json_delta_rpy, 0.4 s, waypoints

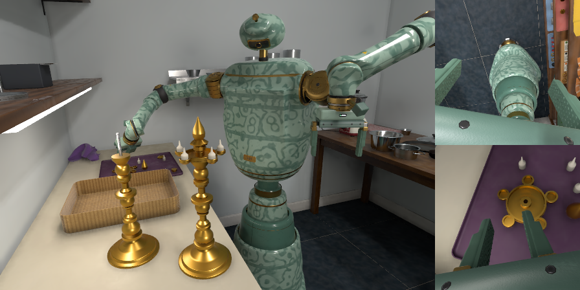R 394 -566 129, -3 -70 -71, -100 4 0, 37. L 256 365 284, -1 -1 -100, 57 -82 0, 110. Base. Camera 1003 593 523, -71 -64 -28, -66 75 -3

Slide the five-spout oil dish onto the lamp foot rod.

{"right": {"position": {"x": -35.5, "y": -71.1, "z": -51.3}, "rotation": {"roll": -0.1, "pitch": 0.1, "yaw": -14.5}}, "left": {"position": {"x": 0.2, "y": 0.1, "z": -0.1}}, "base": {"forward": -0.1, "left": 0.0, "turn_left": 0.0}}
